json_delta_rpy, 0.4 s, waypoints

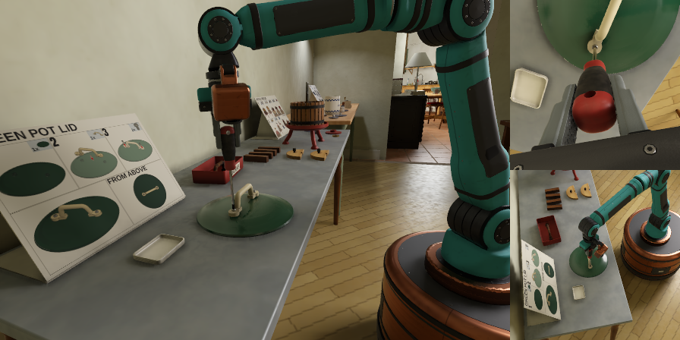R 809 -79 206, 0 0 -100, -100 6 1, 31. Camera 924 527 319, -27 -92 -28, -96 29 -5

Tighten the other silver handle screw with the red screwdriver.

{"arm": {"position": {"x": -0.2, "y": 0.0, "z": -2.7}, "rotation": {"roll": -0.5, "pitch": -0.3, "yaw": -53.8}, "grip": 0.19}}
